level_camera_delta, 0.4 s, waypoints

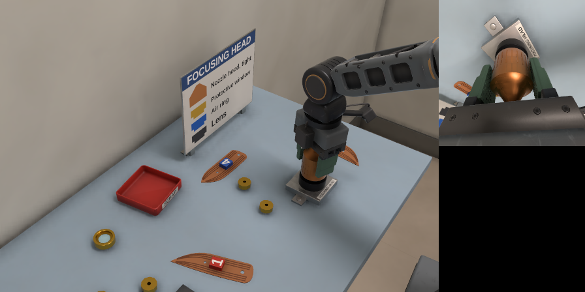R 192 679 770, -1 100 -1, 49 0 -87, 52. Camera 753, 0 64 77, 100 0 0

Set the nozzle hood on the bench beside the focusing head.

R500496501502403501490
